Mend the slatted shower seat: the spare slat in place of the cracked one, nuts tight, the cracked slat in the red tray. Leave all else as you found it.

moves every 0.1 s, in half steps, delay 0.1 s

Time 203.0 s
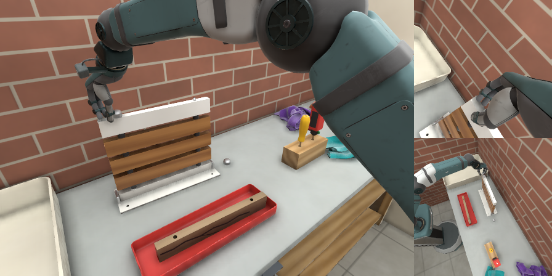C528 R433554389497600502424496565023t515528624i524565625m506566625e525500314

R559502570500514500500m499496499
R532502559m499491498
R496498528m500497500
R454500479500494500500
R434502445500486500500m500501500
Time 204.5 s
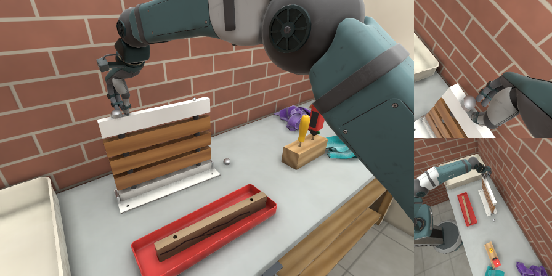C528 R438554398497600502428497569022t515528624i524565625m506565625e527502318

R460500435500488500500
R489498456t510507500
R532500503500504500500t503503500
R564498547499512502500t501501500
R561502566500514500500t499500500
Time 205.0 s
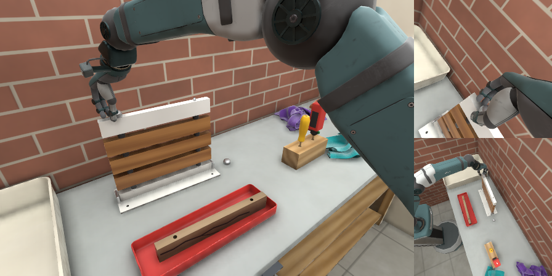C528 R435554390497600502425496566025t516528624i524565625m507571626e526499314

R547502569500514500500m499492498
R530500548
R513498520500504500500m500499500
R501500502
Rt500499500
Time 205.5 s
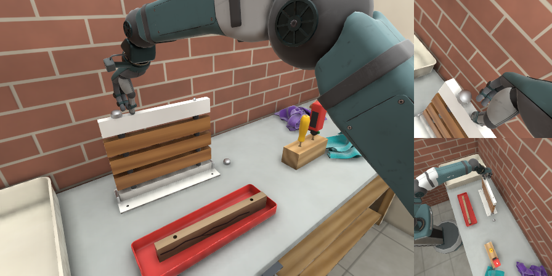C528 R443554401498600502430497572022t515528624i524565625m506565625e529500318

hold
R500500500
hold
R498500499
hold
hold
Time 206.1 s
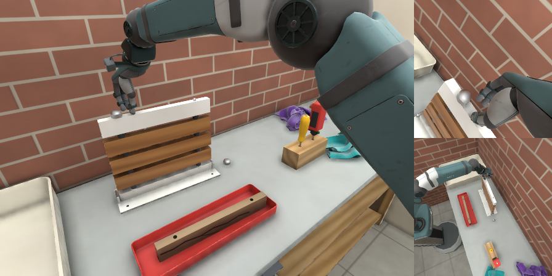C528 R443554401497600502430496572023t515528624i524565625m506565625e529500318

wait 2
Rt500491500i500508500m500508500
Rt500490500
Rt500491500
Rt500498500
Rt500501500
